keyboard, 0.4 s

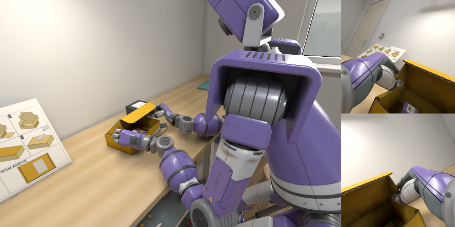R -129 417 837, -94 27 20, 5 -48 87, 6, tips 19 36 124, 20 61 128, 5 54 123, -13 57 121. L -235 415 654, -63 27 73, 75 47 47, 1, tips 15 -40 124, 21 -61 125, 4 -52 124, -12 -52 121. Base. Camera 516, -2 45 89, 100 4 0

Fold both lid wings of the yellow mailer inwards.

R> d24 r4 s10 z28 thumb -3 -12 0 index 0 6 -1 middle 0 12 2 ring 0 10 1 L> x1
